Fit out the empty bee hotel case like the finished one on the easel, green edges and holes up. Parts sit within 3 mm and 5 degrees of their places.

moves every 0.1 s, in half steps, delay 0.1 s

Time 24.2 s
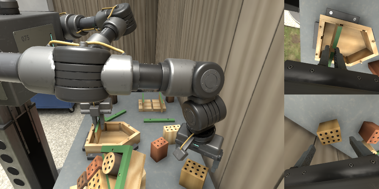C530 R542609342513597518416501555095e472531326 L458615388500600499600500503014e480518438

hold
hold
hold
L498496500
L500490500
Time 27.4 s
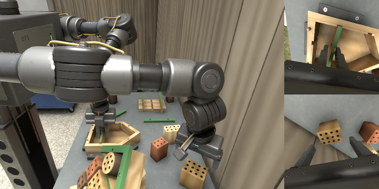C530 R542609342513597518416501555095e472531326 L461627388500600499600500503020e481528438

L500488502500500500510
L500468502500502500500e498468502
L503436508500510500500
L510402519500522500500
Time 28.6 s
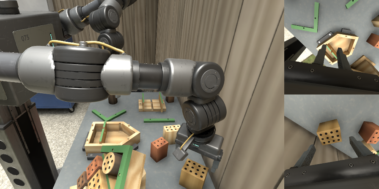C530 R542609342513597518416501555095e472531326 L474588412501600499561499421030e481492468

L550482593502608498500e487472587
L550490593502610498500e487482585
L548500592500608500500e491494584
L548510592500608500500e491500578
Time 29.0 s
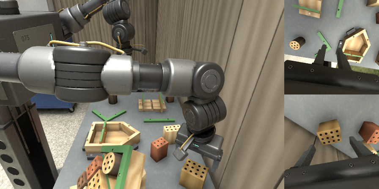C530 R542609342513597518416501555095e472531326 L483584430501600499492499400030e478487486

L550522595502608500500
L548532592502608498500
L549546590500608498500
L549564590500608498500e510560571
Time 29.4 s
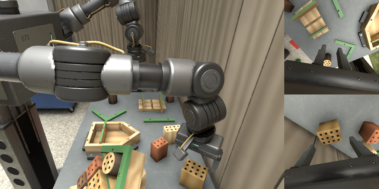C530 R542609342513597518416501555095e472531326 L493587448500600500428500430030e477488501

L543586582500594500500e521592564
L533608565502574500500e524598546
L521606540502548500500
L509584517500524498500
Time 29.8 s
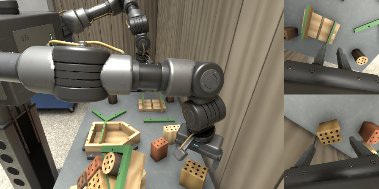C530 R542609342513597518416501555095e472531326 L501603464500600500401499486030e480503513

L502550502e512544505
L498522498e506526504
hold
hold
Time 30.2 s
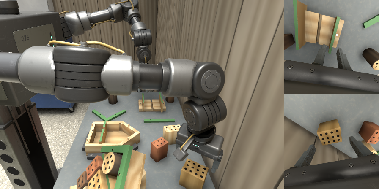C530 R542609342513597518416501555095e472531326 L502615466500600500400500497030e483513514

hold
hold
hold
hold
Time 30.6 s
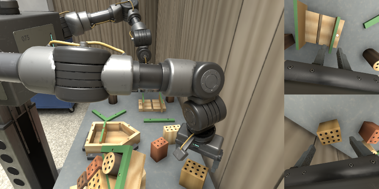C530 R542609342513597518416501555095e472531326 L502615466500600500400500497030e483513514

L500498500
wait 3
L500514498
L500528498
L500538500
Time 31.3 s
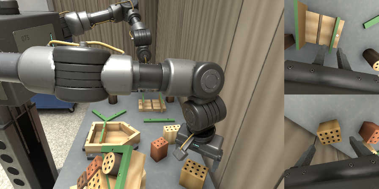C530 R542609342513597518416501555095e472531326 L502617466500600500400500496030e483515514

L502538500
L500540500
L498538500
L500528500
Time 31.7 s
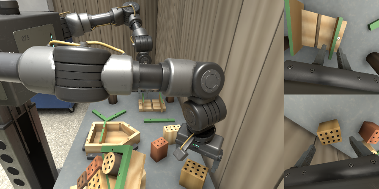C530 R542609342513597518416501555095e472531326 L503623466500600500400500496030e485519513

L500518500500500500470e502518502
Le502514500
hold
hold
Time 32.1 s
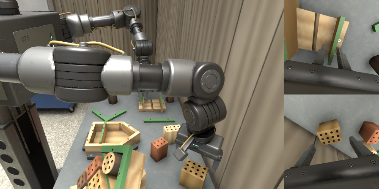C530 R542609342513597518416501555095e472531326 L503628466500600500400500497023e485523513

hold
L500500500
hold
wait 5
L500482502
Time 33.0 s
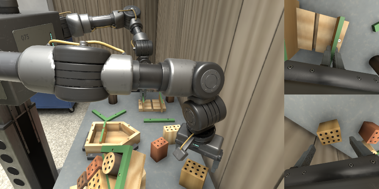C530 R542609342513597518416501555095e472531326 L503628466500600500400500497007e485523513

L500458500
L495422490500494500500
L484404473500486500500
L461422441500464500500
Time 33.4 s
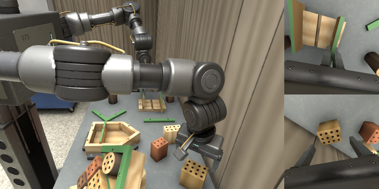C530 R542609342513597518416501555095e472531326 L502615464500600500400500492007e484515514

L439454409500444502500
L427480387502432502500e522488404
L428490382500430502500e521494391
L426496381500428500500
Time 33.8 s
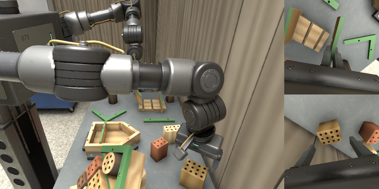C530 R542609342513597518416501555095e472531326 L489609444500600500412500453007e487511498

L426496383500428500500
L425498385500428500500
L426498383498428500500
L426498381498426500500
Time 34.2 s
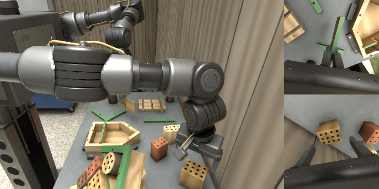C530 R542609342513597518416501555095e472531326 L477608424500600501439501421007e489512480

L426496383500428502500e481506374
L427498387500430502500e472506377
L432502396500434500500
L447510419498448500500
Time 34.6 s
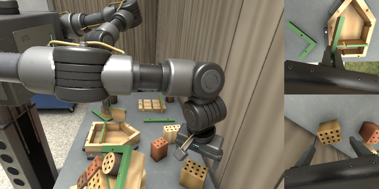C530 R542609342513597518416501555095e472531326 L462608401500600500482500402007e486514455

L466516449498468500500
L486514477498484500500
hold
hold
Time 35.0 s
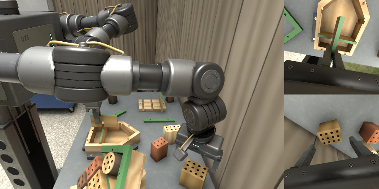C530 R542609342513597518416501555095e472531326 L456610392500600500503500400007e482518442

hold
hold
L498502500
L500506502502500498500
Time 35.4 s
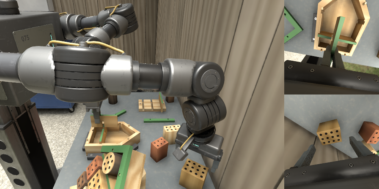C530 R542609342513597518416501555095e472531326 L456610392500600500503500400007e482518442

L500512502
L500518500
L500536500
L500552500
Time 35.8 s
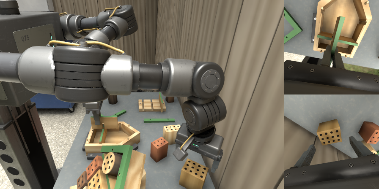C530 R542609342513597518416501555095e472531326 L456614392501600501503501400007e481521441

L500562502
L500560500
L498544500
L498526500
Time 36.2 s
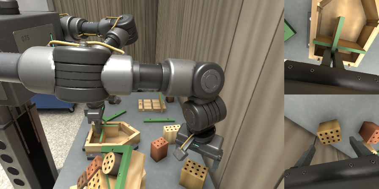C530 R542609342513597518416501555095e472531326 L456626392500600501503501400007e482530439

hold
hold
hold
L500502500500500500513
hold
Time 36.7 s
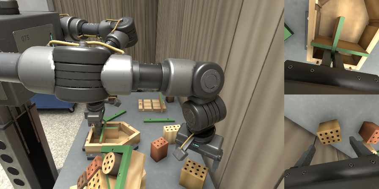C530 R542609342513597518416501555095e472531326 L456627392501600500503500400007e482531439

hold
hold
L500488502500500500510
L500470502
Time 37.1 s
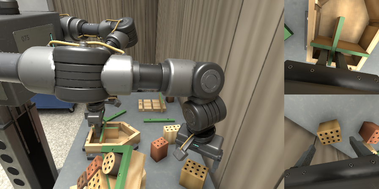C530 R542609342513597518416501555095e472531326 L456627392501600500503500400027e482531439

L502440502500498500500
L506408504500496500500
L511382511500492500500e494388528
L519372518500488500500e487372537
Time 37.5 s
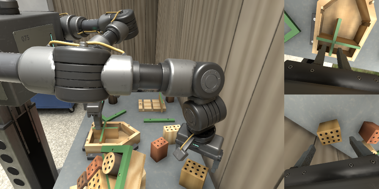C530 R542609342513597518416500555095e472531326 L457610393501600500506500400030e482517443

L530374529500482500500e489384555
L543382542500474500500e496408574
L561402557500462500500e493412588
L578426573500452502500e496430598
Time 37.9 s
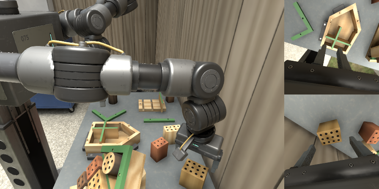C530 R542609342513597518416501555095e472531326 L463590399501600500519500402030e480501452

L589454584500444502500
L595482588500440502500
L599508591500440500500
L599524591500440500500
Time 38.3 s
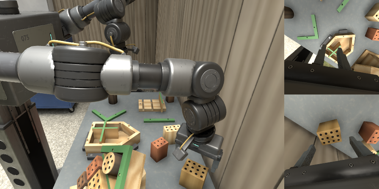C530 R542609342513597518416501555095e472531326 L483582417500600500558500419030e482494476

L597536588502440500500
L593546588502442500500
L589554586500444500500e511542559
L589558584500444498500
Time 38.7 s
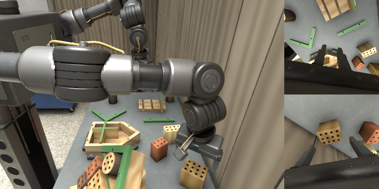C530 R542609342513597518416501555095e472531326 L499589432499600500583501444030e485500487

L587562582500444498500
L584566579500446498500
L582570575500450500500
L576574571500452500500
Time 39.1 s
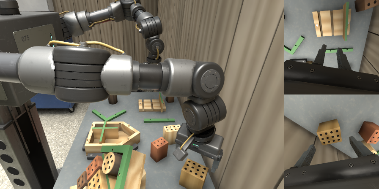C530 R542609342513597518416501555095e472531326 L518603450499600500598501482030e487512499

L563570558500460498500
L541558538502474498500
L523536518500486498500
L508514505
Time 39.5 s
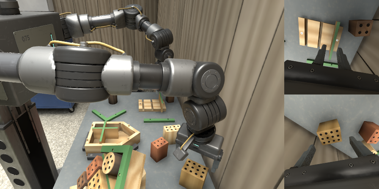C530 R542609342513597518416501555095e472531326 L528615459499600500600501502030e489522500

hold
hold
hold
L500514498
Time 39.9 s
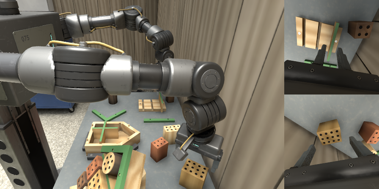C530 R542609342513597518416501555095e472531326 L528615459500600500600500503030e489522500

L500528498
L500538498
L500538500
L500538500
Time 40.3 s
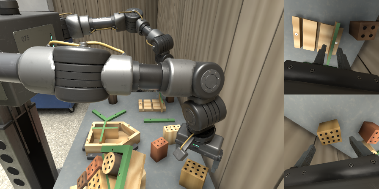C530 R542609342513597518416501555095e472531326 L528621459500600500600500503030e489525500

L500538500e503518486
L500528500e503510490
L500516498500500500470e502506496
L498508500e500508500
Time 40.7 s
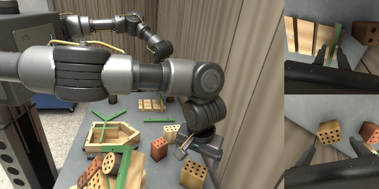C530 R542609342513597518416501555095e472531326 L528627459500600500600500503030e490529498

L498506500
hold
hold
hold
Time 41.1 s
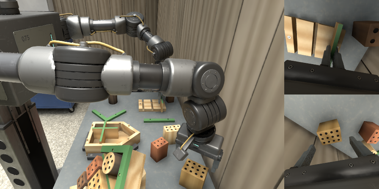C530 R542609342513597518416501555095e472531326 L528628459500600500600500503007e490530498

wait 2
L500480500
L498456500
L493422491
L480404474
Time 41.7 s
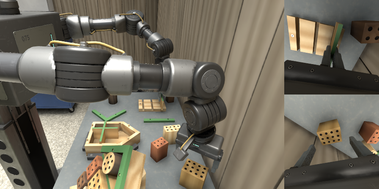C530 R542609342513597518416500555095e472531326 L528623459500600500600500503007e490527499

L459420440
L435452410e502466458
L423482391
L419490387
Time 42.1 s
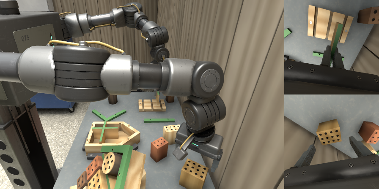C530 R542609342513597518416501555095e472531326 L519609446500600500600500503007e489518496

L417496387e505494422
L417496389e498478405
L419496387e494482401
L417498387e492494403
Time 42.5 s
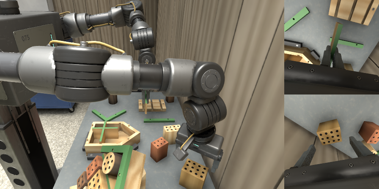C530 R542609342513597518416501555095e472531326 L503608424500600500600500503007e490516481

L419498385
L421498389
L421498391
L424502399
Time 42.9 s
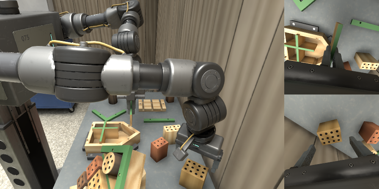C530 R542609342513597518416501555095e472531326 L486608399500600500600500503007e486516456

L442510421
L464516451
L484514479500500500500
hold
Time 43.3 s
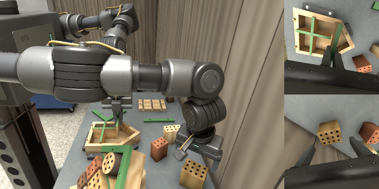C530 R542609342513597518416501555095e472531326 L477610388500600500600500503007e483518445

hold
L500498500
hold
L500506500
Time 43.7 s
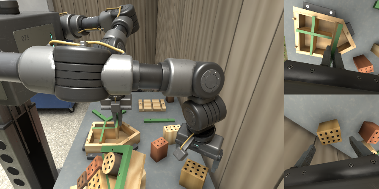C530 R542609342513597518416501555095e472531326 L477610388500600500600500503007e483519444

L502520502498500500500
L502528502e502512500
L502526500e500514496
L500526500500500498500e500514496
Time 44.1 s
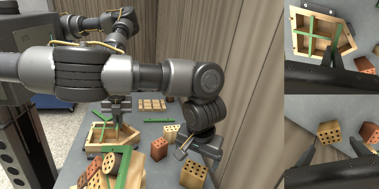C530 R542609342513597518416501555095e472531326 L477614388500600499600500503007e483521444

L498534500
L498544500
L500548500
L500542500
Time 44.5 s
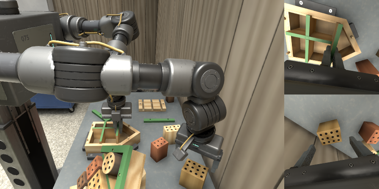C530 R542609342513597518416501555095e472531326 L477621388501600500600499503007e483525443

L500528500
L498516500
hold
hold
